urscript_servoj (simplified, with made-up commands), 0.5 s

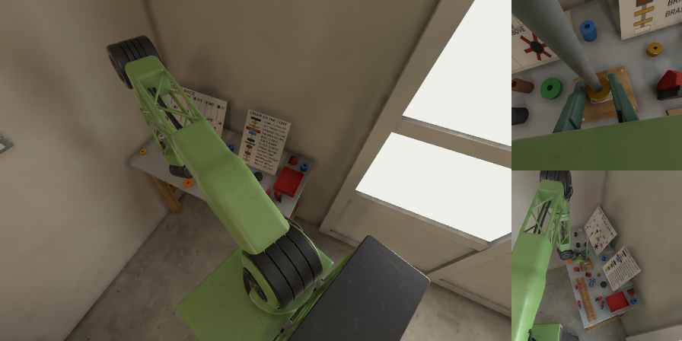R joints 7 73 120 -123 54 14, 724 -248 74, 21 -72 -66, -96 -29 0, 38. Torso joints 873. Base. Camera -7 143 1066, 43 -42 -80, -70 -71 0
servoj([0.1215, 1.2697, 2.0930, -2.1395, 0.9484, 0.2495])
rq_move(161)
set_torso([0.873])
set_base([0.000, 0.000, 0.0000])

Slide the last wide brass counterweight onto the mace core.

servoj([0.1230, 1.2685, 2.0913, -2.1385, 0.9383, 0.2425])
rq_move(131)
set_base([0.000, 0.000, -0.0002])
